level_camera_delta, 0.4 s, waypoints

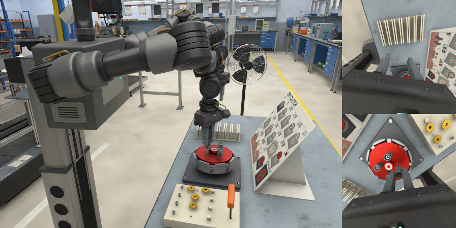R 128 429 837, 0 100 0, -70 0 -71, 20. L 203 353 1128, 0 100 0, 83 0 -56, 46. Base. Camera 575, -1 36 93, 100 2 0

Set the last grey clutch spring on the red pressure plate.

R499505500500500500480 L500500500 B500500500
